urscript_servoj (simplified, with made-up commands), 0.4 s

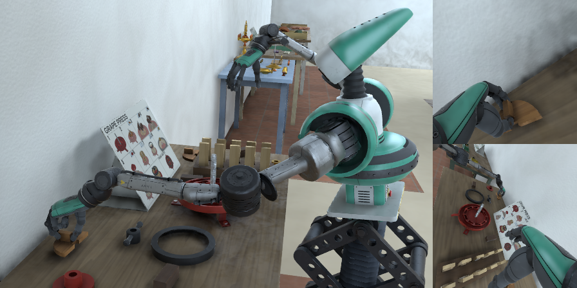R joints 119 64 -78 100 119 -82 -20, 470 -199 348, 1 1 -100, 44 90 1, 96, tips 15 -12 123, 21 106 124, 4 106 125, -13 107 122, -28 104 102. L joints 65 55 -46 54 55 -46 14, 672 548 51, 13 5 -99, -94 -31 -14, 27, tips 14 -25 124, 25 -72 126, 6 -63 124, -10 -41 57, -21 -40 52. Torso joints 213. Base. Camera -142 1408 697, 39 -86 -32, -91 -42 4
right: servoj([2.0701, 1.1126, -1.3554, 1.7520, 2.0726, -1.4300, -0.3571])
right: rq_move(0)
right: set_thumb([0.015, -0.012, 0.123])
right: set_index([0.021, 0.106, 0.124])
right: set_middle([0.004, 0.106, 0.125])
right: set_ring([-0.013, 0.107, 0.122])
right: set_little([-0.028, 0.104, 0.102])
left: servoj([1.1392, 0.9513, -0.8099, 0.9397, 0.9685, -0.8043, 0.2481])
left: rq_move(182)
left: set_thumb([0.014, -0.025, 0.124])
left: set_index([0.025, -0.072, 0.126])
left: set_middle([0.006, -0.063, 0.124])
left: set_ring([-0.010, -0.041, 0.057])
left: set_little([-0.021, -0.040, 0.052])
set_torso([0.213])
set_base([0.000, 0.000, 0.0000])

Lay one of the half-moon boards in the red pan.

right: servoj([2.0692, 1.1125, -1.3561, 1.7526, 2.0714, -1.4290, -0.3571])
left: servoj([1.0259, 1.1123, -0.8670, 1.3329, 0.5920, -1.1212, 1.0976])
left: rq_move(221)
left: set_thumb([0.018, -0.041, 0.120])
left: set_index([0.022, -0.056, 0.123])
left: set_ring([-0.010, -0.044, 0.056])
left: set_little([-0.022, -0.042, 0.051])
set_base([0.000, 0.000, -0.0005])
